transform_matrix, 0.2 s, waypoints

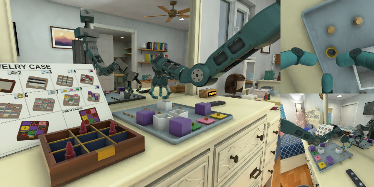R 684 -85 57, 14 -16 -98, -65 73 -22, 33, tips 0 -26 137, 21 12 136, -21 12 136. Base. Camera -12 586 238, 79 -59 -15, -60 -80 -2
matrix: -0.744 -0.652 0.144 0.684 -0.668 0.726 -0.163 -0.085 0.002 -0.217 -0.976 0.057; gripper: 0.033; thumb: 0.000 -0.026 0.137; index: 0.021 0.012 0.136; middle: -0.021 0.012 0.136
base: 0.000 0.000 0.000

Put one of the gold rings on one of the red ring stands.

matrix: -0.741 -0.655 0.147 0.684 -0.671 0.723 -0.164 -0.085 0.001 -0.220 -0.976 0.043; gripper: 0.032; thumb: 0.000 -0.024 0.137; index: 0.021 0.013 0.136
base: 0.000 0.000 0.001
